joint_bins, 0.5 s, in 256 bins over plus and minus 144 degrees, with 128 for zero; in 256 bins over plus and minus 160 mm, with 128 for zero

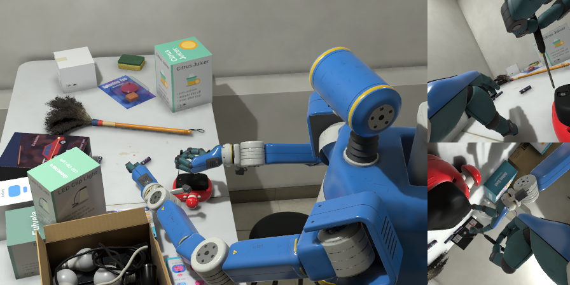R joints -13 42 -7 136 -11 -34 -39, 527 -309 149, 84 -53 -8, 53 85 -1, 0, tips 18 36 107, 19 54 108, 7 44 66. L joints 63 3 -68 55 9 -9 71, 635 -290 50, 21 -62 -76, -65 49 -58, 85, tips 15 3 124, 21 -97 125, 4 -97 125. Torso joints 503. Base. Camera 262 1216 1363, 8 -79 -60, -99 -11 0

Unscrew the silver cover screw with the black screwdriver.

127 127 128 128 127 129 128 0 128 128 128 128 128 128 128 128 128 128 128 128 128 128 128 128 225 128 128 128 128 128 128 128 128 128 128 128 128 128
